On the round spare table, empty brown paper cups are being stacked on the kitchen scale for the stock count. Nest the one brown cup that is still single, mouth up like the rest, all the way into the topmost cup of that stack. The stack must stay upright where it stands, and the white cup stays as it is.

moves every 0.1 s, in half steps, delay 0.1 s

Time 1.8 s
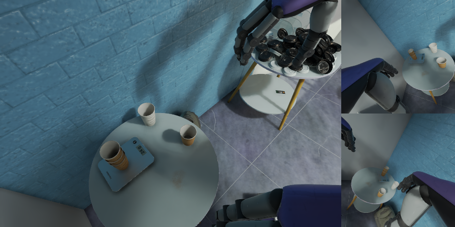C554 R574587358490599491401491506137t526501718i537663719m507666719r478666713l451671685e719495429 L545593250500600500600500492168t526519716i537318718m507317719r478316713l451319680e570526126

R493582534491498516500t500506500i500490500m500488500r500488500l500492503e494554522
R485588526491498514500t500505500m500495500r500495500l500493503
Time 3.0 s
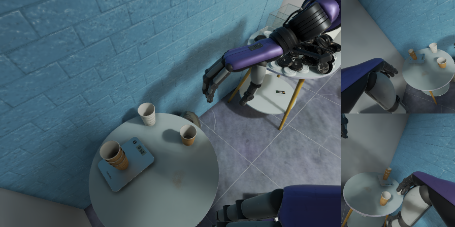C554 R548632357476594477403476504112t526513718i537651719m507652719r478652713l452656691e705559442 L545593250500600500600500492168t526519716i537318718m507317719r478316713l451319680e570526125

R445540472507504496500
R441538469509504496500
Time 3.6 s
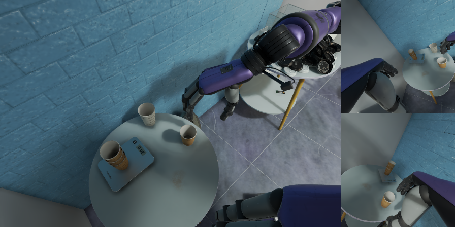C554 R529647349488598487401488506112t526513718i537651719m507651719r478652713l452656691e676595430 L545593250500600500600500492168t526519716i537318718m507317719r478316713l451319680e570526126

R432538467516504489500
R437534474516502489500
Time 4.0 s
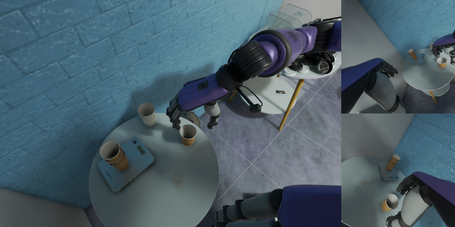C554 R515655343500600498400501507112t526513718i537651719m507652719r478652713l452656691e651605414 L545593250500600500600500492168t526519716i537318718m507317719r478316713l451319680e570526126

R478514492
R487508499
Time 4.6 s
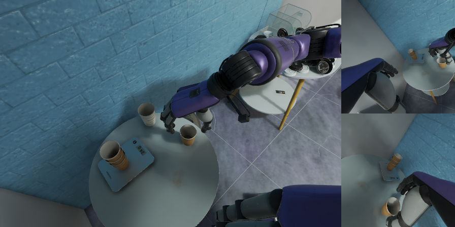C554 R510659341500600500400500508112t526513718i537651719m507651719r478652713l452656691e645609408 L545593250500600500600500492168t526519716i537318718m507317719r478316713l451319680e570526126

hold
hold
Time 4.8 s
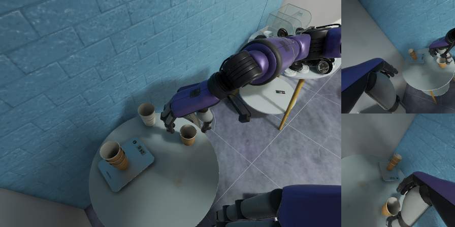C554 R511659341500600500400500508112t526513718i537651719m507651719r478652713l452656691e645609408 L545593250500600500600500492168t526519716i537318718m507317719r478316713l451319680e570526126

R502496502
hold
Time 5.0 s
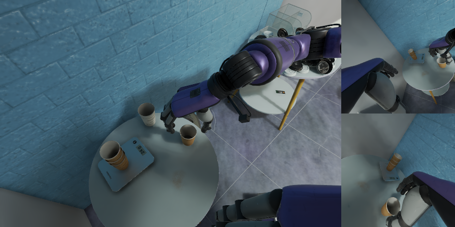C554 R510659341500600500400500508112t526513718i537651719m507651719r478652713l452656691e645609408 L545593250500600500600500492168t526519716i537318718m507317719r478316713l451319680e570526126

hold
hold
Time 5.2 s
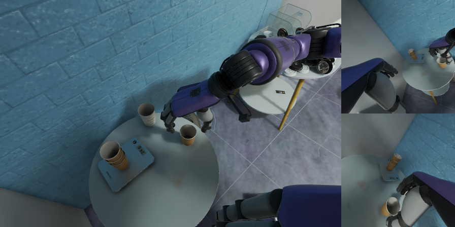C554 R511659342500600500400500508112t526513718i537651719m507651719r478652713l452656691e645609408 L545593250500600500600500492168t526519716i537318718m507317719r478316713l451319680e570526126

Rt500501500i500499500m500499500r500499500
R502508500t500509500i500491500m500491500r500491500l500491500
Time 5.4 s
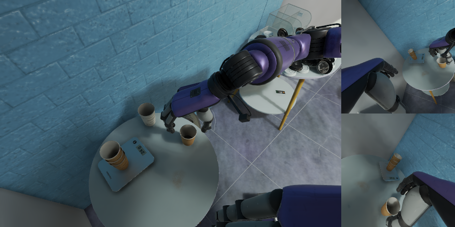C554 R511659342500600500400500508112t526513718i537651719m507651719r478652713l452656691e645609408 L545593250500600500600500492168t526519716i537318718m507317719r478316713l451319680e570526126

R504520499t500512500i500488500m500488500r500488500l500488500
R504532497500502500500t500512500i500488500m500488500r500488500l499490500
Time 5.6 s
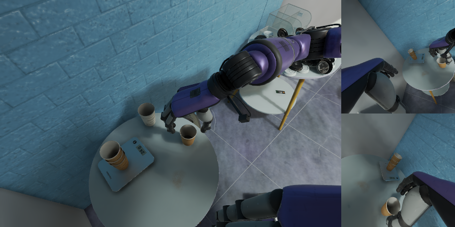C554 R511660342500600500400500508102t526518718i537646719m507646719r478646713l453649692e645609408 L545593250500600500600500492168t526519716i537318718m507317719r478316713l451319680e570526126

R502534500t500510500i500488500m500488500r500488500l499490500
R502530500t500509500i500488500m500488500r500488500l500489500
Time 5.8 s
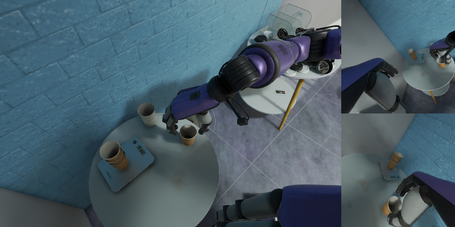C554 R511664341500600500400500509086t526525718i537638719m507638719r478639713l452643691e646611408 L545593250500600500600500492168t526519716i537318718m507317719r478316713l451319680e570526126

R502522500t500509500i500488500m500488500r500488500l500490500
R502514500t500509500i500495500m500495500r500495500l500496500
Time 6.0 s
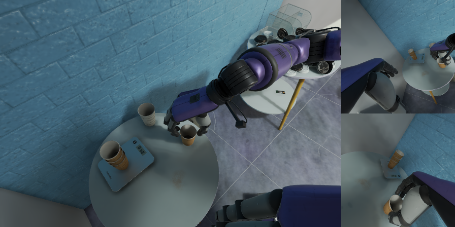C554 R511667341501600500400501509072t526531718i537629719m507630719r478630713l452635691e646612407 L545593250500600500600500492168t526519716i537318718m507317719r478316713l451319680e570526126

R502510500t500501500m500499500r500495500l500495500
Ri500499500r500496500l500494500
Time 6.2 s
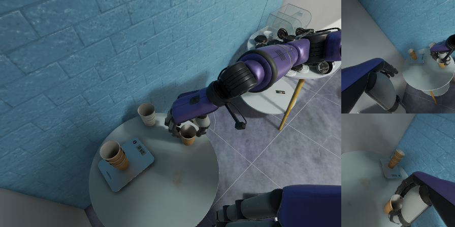C554 R510669341500600500400500509066t526535718i537626720m507627720r478626713l452632691e647613407 L545593250500600500600500492168t526519716i537318718m507317719r478316713l451319680e570526126

Rt500500499m500499499
Rt500504499i500496499m500496499r500501500l500499500
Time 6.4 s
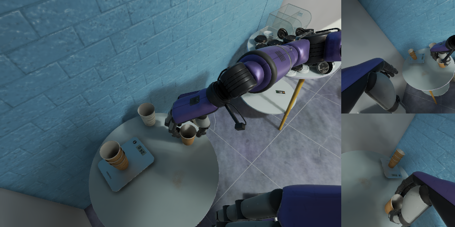C554 R511669341500600500400500509067t527534718i537626720m507627719r478623713l452628691e647613407 L545593250500600500600500492168t526519716i537318718m507317719r478316713l451319680e570526126

Rr500497500l500496500
Rt500503500
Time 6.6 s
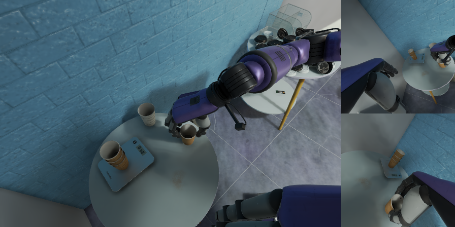C554 R511669341500600500400500509064t527535717i537625719m507626719r478624713l452627691e647613407 L545593250500600500600500492168t526519716i537318718m507317719r478316713l451319680e570526126

Ri500498500
Rt500504500
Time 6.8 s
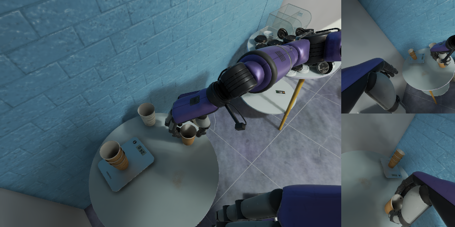C554 R511669341500600500400500509064t527534717i537624719m507625719r478620713l452623691e647613407 L545593250500600500600500492168t526519716i537318718m507317719r478316713l451319680e570526126

Rr500499500
R502496500i500498500m500498500l500499500
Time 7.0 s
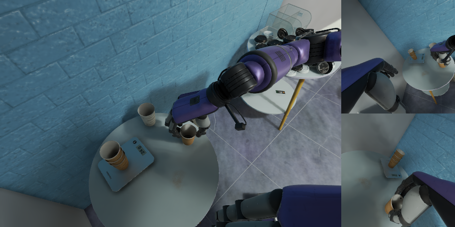C554 R511669341500600500400500509063t527535717i537624719m507625719r478620713l452623691e647613407 L545593250500600500600500492168t526519716i537318718m507317719r478316713l451319680e570526126

R502484500
R502466500
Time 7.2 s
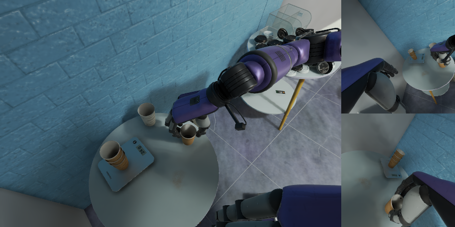C554 R511669341500600500400500509063t527535718i537624719m507625719r478619713l451623691e647613407 L545593250500600500600500492168t526519716i537318718m507317719r478316713l451319680e570526126

R498442498t500505500i500497500m500497500r500499500l500499500
R491426496
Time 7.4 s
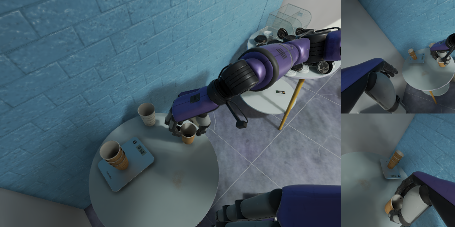C554 R511665341500600500400500509063t527535718i537623719m507625719r478619713l451622691e647612407 L545593250500600500600500492168t526519716i537318718m507317719r478316713l451319680e570526126

R480410492e445468481
R469400486
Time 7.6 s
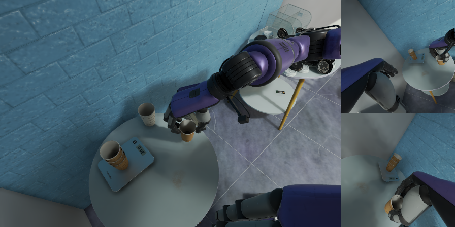C554 R509657341499600500400499509062t527536718i537623720m507624720r478618713l451622691e645610407 L545593250500600500600500492168t526519716i537318718m507317719r478316713l451319680e570526126

R455398481
R446406474t500504499r500499500l500499500
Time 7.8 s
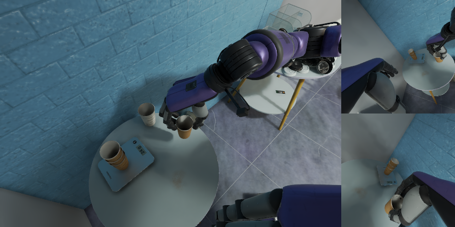C554 R505646339500600500400500509061t526536718i537623720m507624720r478618713l451622691e639606406 L545593250500600500600500492168t526519716i537318718m507317719r478316713l451319680e570526126

R433416473t500503499
R425424471
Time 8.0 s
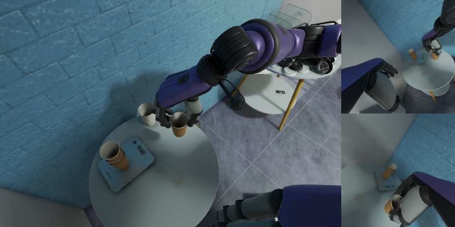C554 R499637337501600500400501509061t526536718i537623720m507624720r478618713l451621691e631602402 L545593250500600500600500492168t526519716i537318718m507317719r478316713l451319680e570526126

R419434466
R415444464t500504500
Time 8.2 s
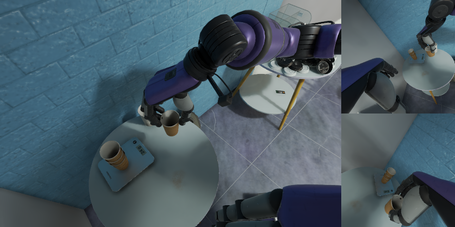C554 R490630334503600500400503509061t526536717i537622720m507624719r478617713l451621691e622598396 L545593250500600500600500492168t526519716i537318718m507317719r478316713l451319680e570526126

R409452464e425462424
R406460462502500508500t500505499i500497499m500497499r500499500l501499500e431460420
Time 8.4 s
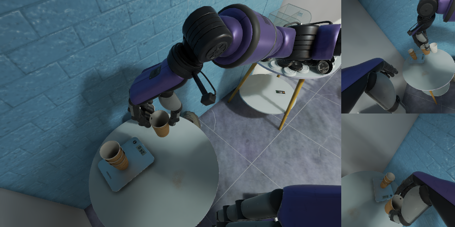C554 R481624330504600499400504508061t526536718i537622720m507623719r478617713l451621691e614593388 L545593250500600500600500492168t526519716i537318718m507317719r478316713l451319680e570526126

R404468461t500505499e433462414
R402472461t500504500
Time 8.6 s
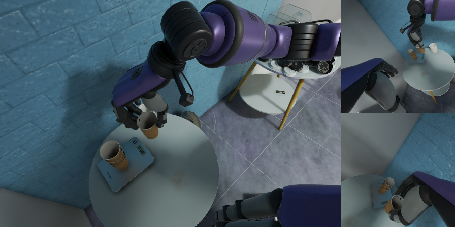C554 R470620326505600499400506507060t526536717i537622719m507623719r478617713l452620691e606587380 L545593250500600500600500492168t526519716i537318718m507317719r478316713l451319680e570526126

R402480461t500505500i500497500
R402486461
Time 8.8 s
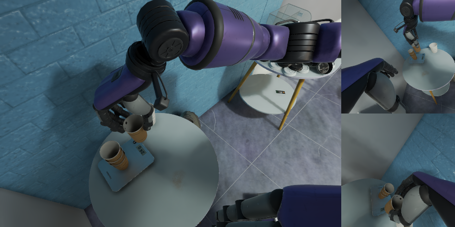C554 R459618321506600499400507507060t526536718i537622719m507623719r478616713l452620691e598581370 L545593250500600500600500492168t526519716i537318718m507317719r478316713l451319680e570526126

R413494465
R425498471t500503500i500498500m500498500
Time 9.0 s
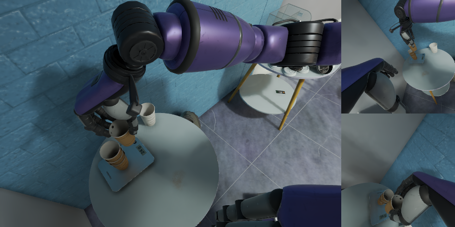C554 R449617317507600499401507507059t526537718i537621720m507623719r478616713l452620691e592575359 L545593250500600500600500492168t526519716i537318718m507317719r478316713l451319680e570526126

R443504479
R456506485t500502500i500499500
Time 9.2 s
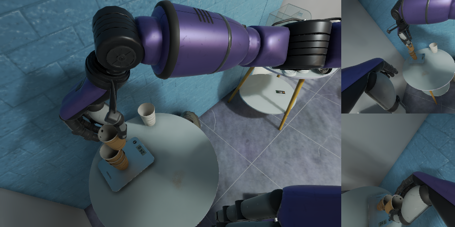C554 R441617314507600499400507507059t526536718i537621720m507623719r478616713l452620691e587568348 L545593250500600500600500492168t526519716i537318718m507317719r478316713l451319680e570526126

R474510491
R487510497
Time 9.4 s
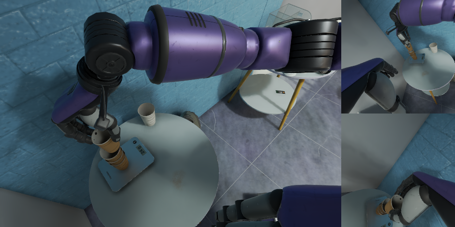C554 R437618312505600499400505507059t526536718i537621720m507622719r478616713l452620691e585565342 L545593250500600500600500492168t526519716i537318718m507317719r478316713l451319680e570526126

R498508500t500501500
hold
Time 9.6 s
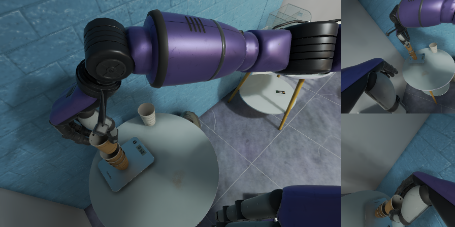C554 R435619312503600500400503508059t526536718i537621720m507622719r478616713l452620691e585566341 L545593250500600500600500492168t526519716i537318718m507317719r478316713l451319680e570526126

hold
Rm500499500
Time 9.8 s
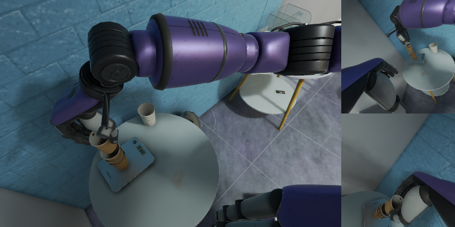C554 R435619312501600501400501508060t526536718i537621720m507622719r478616713l452620691e586568343 L545593250500600500600500492168t526519716i537318718m507317719r478316713l451319680e570526126

hold
R503500495
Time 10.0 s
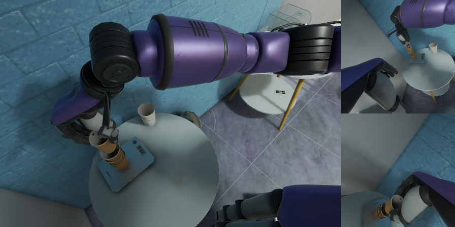C554 R435619312500600500400500508060t526536718i537621720m507622720r478616713l452620691e586569343 L545593250500600500600500492168t526519716i537318718m507317719r478316713l451319680e570526126

R503502493
R503508493
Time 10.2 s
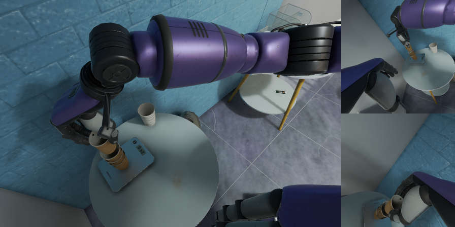C554 R435620312500600500400500508060t526536718i537621720m507622720r478616713l452620691e586568343 L545593250500600500600500492168t526519716i537318718m507317719r478316713l451319680e570526126

R502516498
R504532499
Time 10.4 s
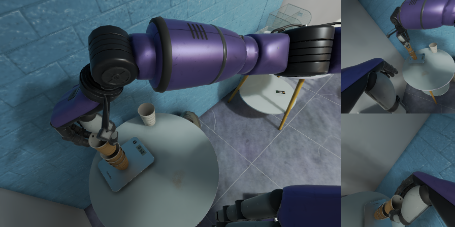C554 R435621311501600500400501508060t526536718i537621720m507622720r478616713l452620691e586568342 L545593250500600500600500492168t526519716i537318718m507317719r478316713l451319680e570526126

R504542499
R504548499
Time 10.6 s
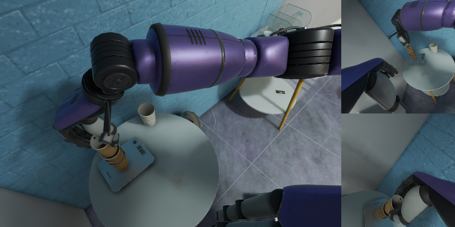C554 R434625311501600500400501508060t526536718i537621720m507622720r478616713l452620691e586570341 L545593250500600500600500492168t526519716i537318718m507317719r478316713l451319680e570526126

R504544499
R506538499
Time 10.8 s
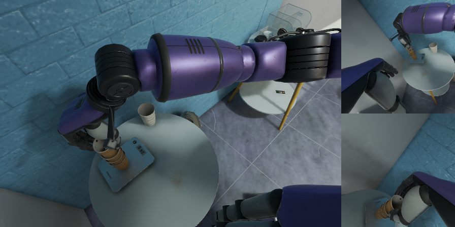C554 R434631311501600500400501508060t526536718i537621720m507622720r478616713l452620691e586572341 L545593250500600500600500492168t526519716i537318718m507317719r478316713l451319680e570526126

R506530499
R506520499
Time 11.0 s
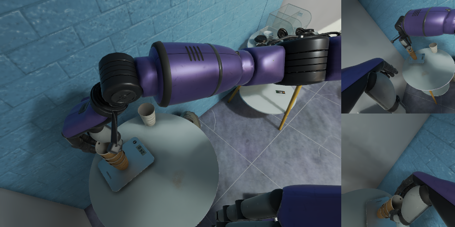C554 R434635311501600500400501508060t526535718i537621720m507622720r478616713l452620691e587575341 L545593250500600500600500492168t526519716i537318718m507317719r478316713l451319680e570526126

R506514499
R506508499
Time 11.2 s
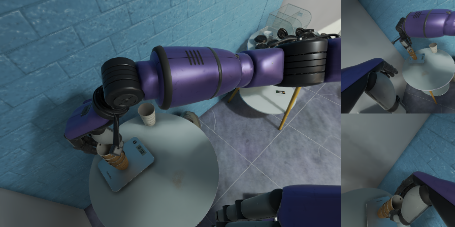C554 R434637311501600500400501508060t526535718i537621720m507622720r478616713l452620691e587576341 L545593250500600500600500492168t526519716i537318718m507317719r478316713l451319680e570526126

R506504499
hold
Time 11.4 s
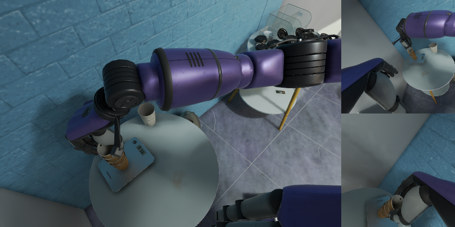C554 R434638311500600500400500508060t526536718i537621720m507622720r478616713l452620691e587577341 L545593250500600500600500492168t526519716i537318718m507317719r478316713l451319680e570526126

hold
hold
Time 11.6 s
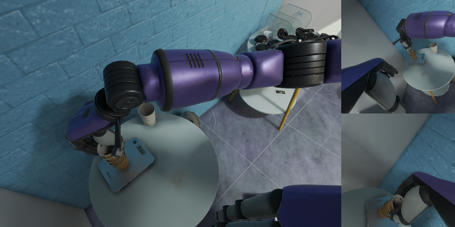C554 R434639311500600500400500508060t526536718i537621720m507622720r478616713l452620691e587578341 L545593250500600500600500492168t526519716i537318718m507317719r478316713l451319680e570526126

hold
hold
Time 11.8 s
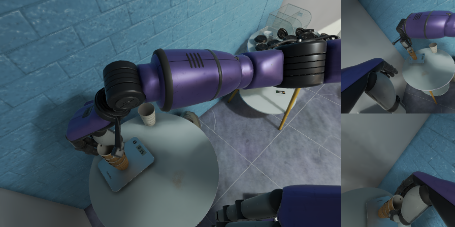C554 R434639311500600500400500508060t526536718i537621720m507622720r478616713l452620691e587578341 L545593250500600500600500492168t526519716i537318718m507317719r478316713l451319680e570526126

Rt500501500m500499500
Rt500499500i500501500m500501500r500501500l500501500
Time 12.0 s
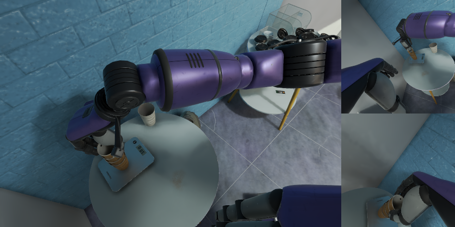C554 R434639311500600500400500508060t526536718i537621720m507622720r478616713l452620691e587578341 L545593250500600500600500492168t526519716i537318718m507317719r478316713l451319680e570526126

Rt500498500i500503500m500502500r500503500l500503500
Rt500496500i500504500m500504500r500504500l500504500
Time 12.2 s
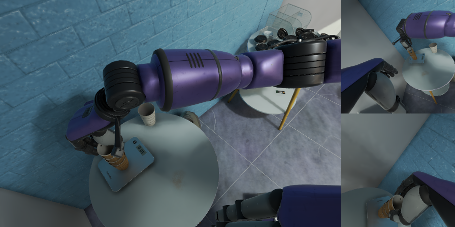C554 R434639311500600500400500508061t526535718i537621720m507623720r478617713l452620691e587578341 L545593250500600500600500492168t526519716i537318718m507317719r478316713l451319680e570526126

Rt500495500i500505500m500505500r500505500l500505500
Rt500490500i500513500m500512500r500516500l500518500
